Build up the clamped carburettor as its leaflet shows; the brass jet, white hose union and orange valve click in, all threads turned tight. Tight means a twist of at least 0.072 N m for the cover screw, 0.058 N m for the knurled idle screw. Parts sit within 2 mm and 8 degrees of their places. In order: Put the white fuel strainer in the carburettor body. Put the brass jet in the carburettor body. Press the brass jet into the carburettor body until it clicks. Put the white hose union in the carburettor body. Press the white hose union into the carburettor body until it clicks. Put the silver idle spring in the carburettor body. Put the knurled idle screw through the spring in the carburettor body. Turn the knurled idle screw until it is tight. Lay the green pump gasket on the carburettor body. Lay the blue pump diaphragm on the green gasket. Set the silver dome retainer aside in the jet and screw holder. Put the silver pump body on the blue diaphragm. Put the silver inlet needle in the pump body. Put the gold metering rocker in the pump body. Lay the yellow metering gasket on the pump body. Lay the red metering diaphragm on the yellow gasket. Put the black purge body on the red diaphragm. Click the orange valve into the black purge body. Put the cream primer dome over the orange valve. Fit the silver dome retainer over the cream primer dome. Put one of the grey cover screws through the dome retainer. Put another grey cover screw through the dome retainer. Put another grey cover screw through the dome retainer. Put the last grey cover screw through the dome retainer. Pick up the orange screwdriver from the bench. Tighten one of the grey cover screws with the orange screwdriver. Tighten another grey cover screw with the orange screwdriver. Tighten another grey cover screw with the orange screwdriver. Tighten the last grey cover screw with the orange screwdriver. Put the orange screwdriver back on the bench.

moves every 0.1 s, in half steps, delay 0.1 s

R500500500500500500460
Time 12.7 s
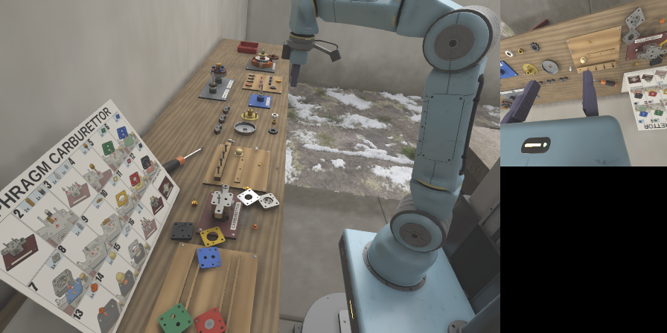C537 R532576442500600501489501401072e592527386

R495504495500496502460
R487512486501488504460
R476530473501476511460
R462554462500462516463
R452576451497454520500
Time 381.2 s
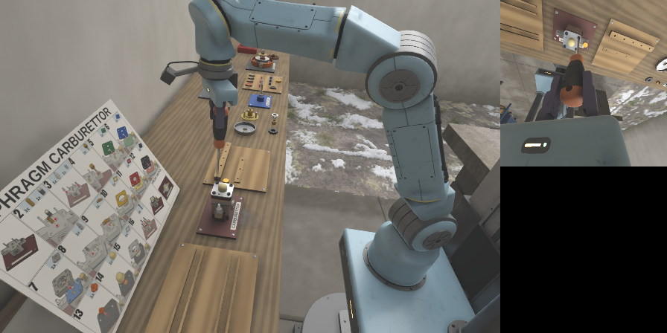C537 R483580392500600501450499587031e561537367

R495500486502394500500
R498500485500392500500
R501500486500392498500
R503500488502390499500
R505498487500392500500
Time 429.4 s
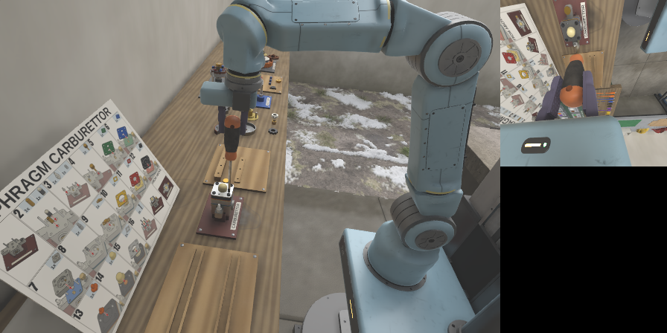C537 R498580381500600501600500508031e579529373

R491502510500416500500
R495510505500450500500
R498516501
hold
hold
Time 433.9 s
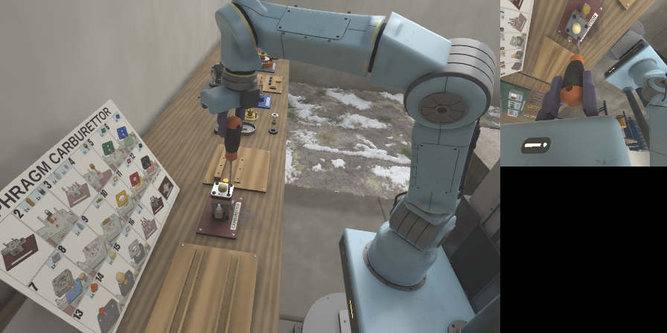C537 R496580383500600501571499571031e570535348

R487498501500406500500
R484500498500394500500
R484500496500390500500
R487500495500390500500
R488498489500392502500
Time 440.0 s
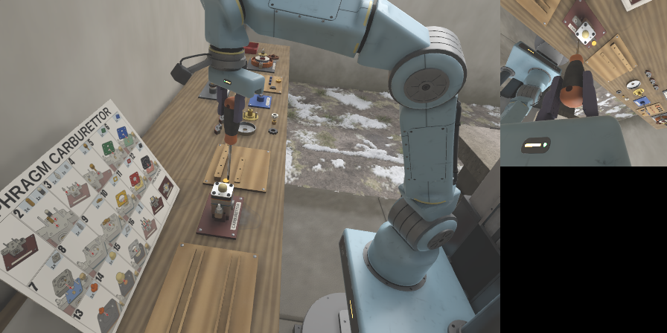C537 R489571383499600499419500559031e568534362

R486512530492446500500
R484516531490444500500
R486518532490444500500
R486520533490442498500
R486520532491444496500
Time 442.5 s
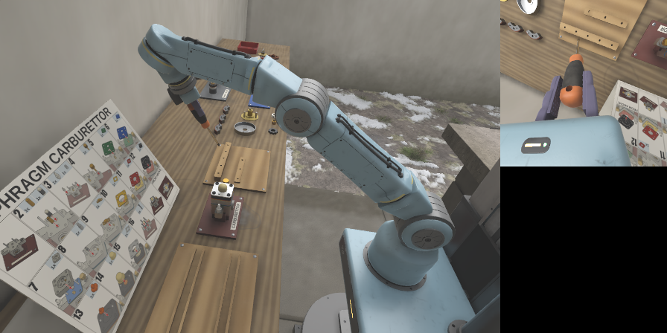C537 R471596430534587535547517413031e530567389

R483522537508446494500e524470502
R484524533507450496500e528468505
R486526523506458500500e523472506
R489528518506470500500
R494530509504486501500
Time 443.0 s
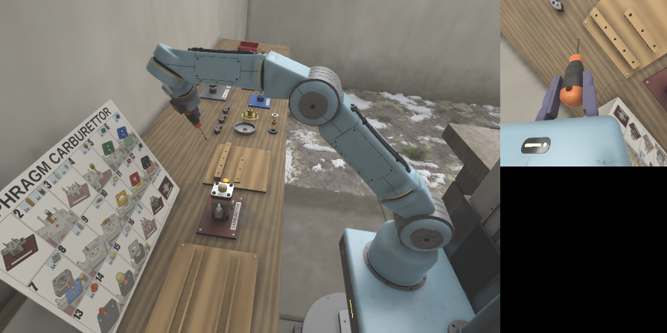C537 R466603438518583552580518443031e536560390

R498532501500496500500
R500522500
hold
hold
R500508500500500502500
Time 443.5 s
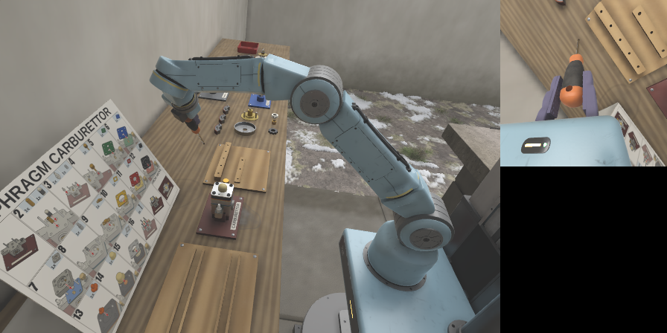C537 R466608439516583554583519447031e536560390

R497520497500498502500
R490524491497498503500
R484526482492498506500
R477532476485496511500
R471544468480494514500
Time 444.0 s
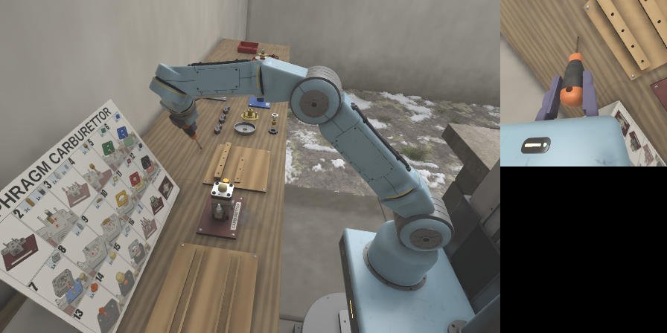C537 R463613436512585551583520447031e536560391

R468552469478496515500
R470552470476496515500
R476554473477494517500
R479558476481494520500
R480558481482496522500
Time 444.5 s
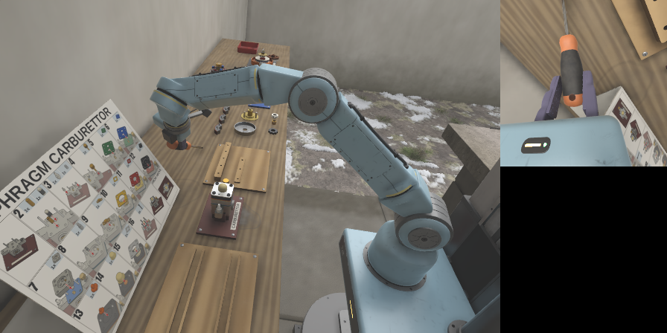C537 R456626428497593536583522448032e536562394

R481558485484496525500
R479558493485494525500
R480554497487496526500
R484542500489498520500
R488530499490498514500
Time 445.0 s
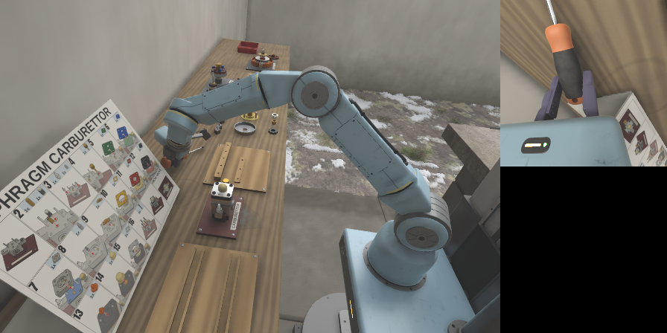C537 R450641426476594525579534449032e538562400

R492520500494500509500
R494516500494500507500
R498510500495500505500
hold
R500502500
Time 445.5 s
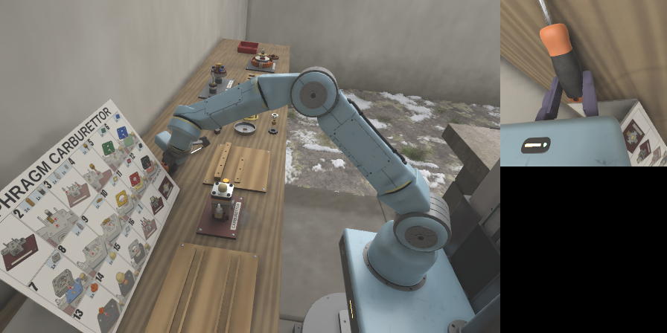C537 R449644426470593522577537449031e538563403

hold
hold
R500506500
R500510500
hold
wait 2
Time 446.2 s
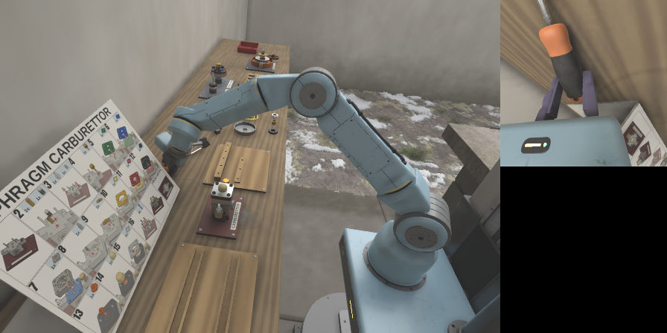C537 R448645426470593522578538449031e537563403

R500504500496502501510
R500504500496502501508
hold
hold
R502500500
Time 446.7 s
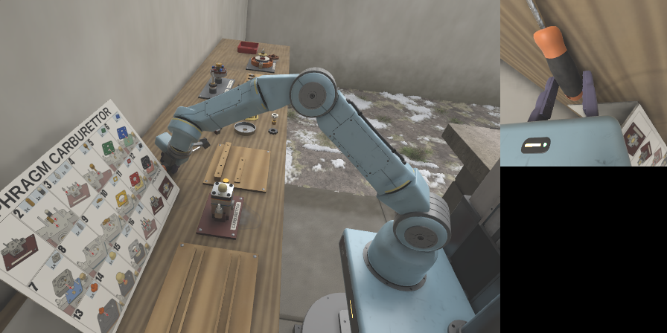C537 R448646426470593521577537448039e537564403

R504500499
R505500497
hold
hold
hold
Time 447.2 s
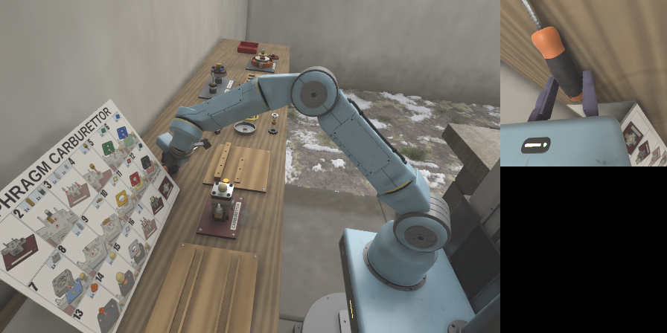C537 R449646426469593521577537448039e538563403

R505486497
R510470494500500500533
R515454491
R519444490
R525426492
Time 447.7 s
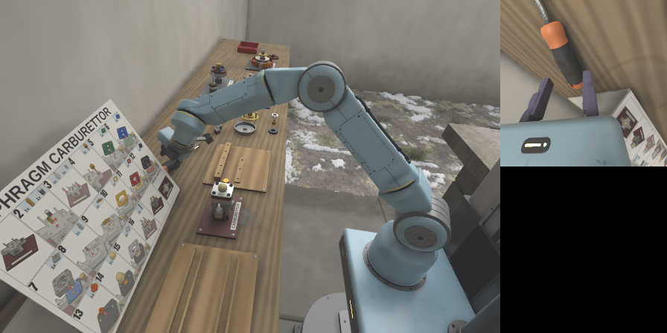C537 R451640424469593521577537448049e541559402

R531412493
R534404494e551454494
R536402495
R533410498
R528422497
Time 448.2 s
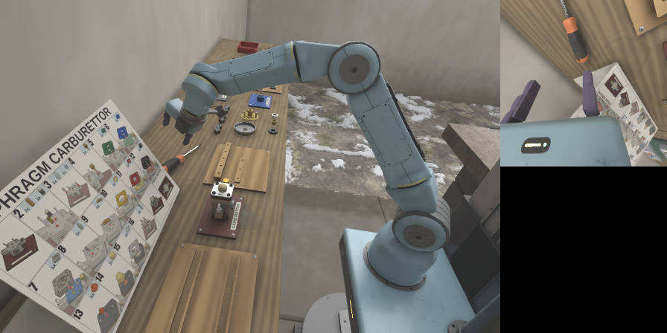C537 R460614423469593521577537448072e553547400

R521440499
R513460499
R507480498
hold
hold
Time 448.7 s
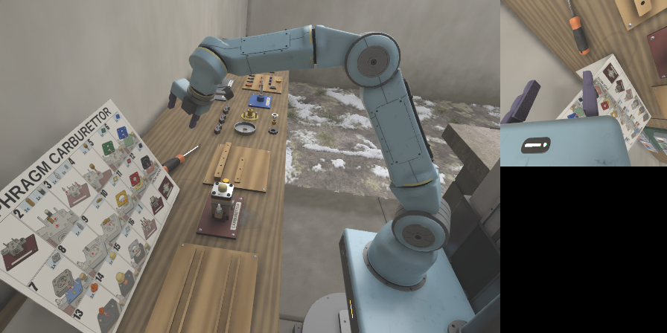C537 R464602422469593521577537448072e560542397

hold
hold
hold
hold
hold
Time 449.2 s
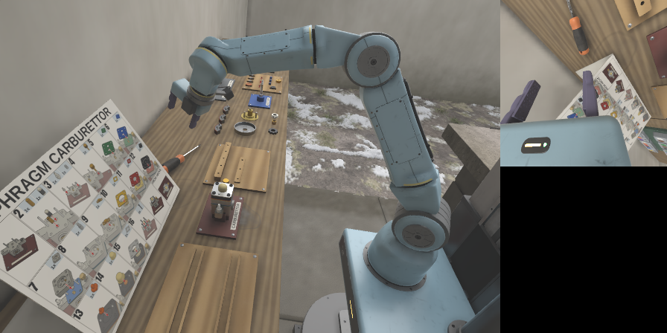C537 R464602422469593521577537448072e560542397

hold
hold
hold
hold
hold
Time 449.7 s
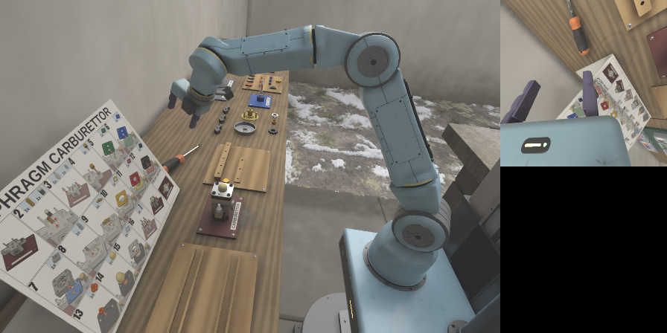C537 R464602422469593521577537448072e560542397

done
